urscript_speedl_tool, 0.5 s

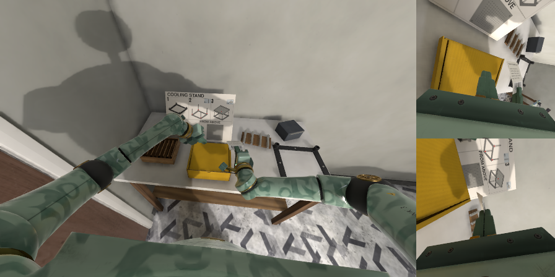R 136 527 396, -2 27 96, -1 -96 27, 0. L -21 532 448, 56 80 23, 82 -57 -2, 0. Base. Head 6 49. Camera 702, 0 75 66, 100 0 0

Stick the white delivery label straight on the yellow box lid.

speedl(in_tool([0.222, 0.001, -0.021, 0.00, -0.18, 0.04]), a=5) # right
rq_move(255) # right
speedl(in_tool([0.055, 0.025, 0.037, -0.02, 0.03, 0.08]), a=5) # left
rq_move(255) # left
set_base([0.000, 0.000, 0.000])
set_head([0.00, 0.00])
